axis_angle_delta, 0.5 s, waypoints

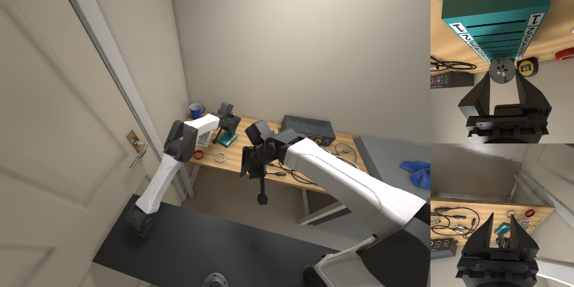R 306 -35 981, 23 25 -94, -13 97 22, 36. L 676 79 848, 68 -33 -66, 43 90 -1, 54. Camera 28 19 1501, 61 15 -78, 24 -97 0

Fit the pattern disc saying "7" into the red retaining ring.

right position: 3.9 2.0 -1.1; rotation: 0.65 -0.72 0.25 23.6
left position: -5.2 0.3 6.3; rotation: -0.71 0.70 0.08 16.8; gripper: 5.1
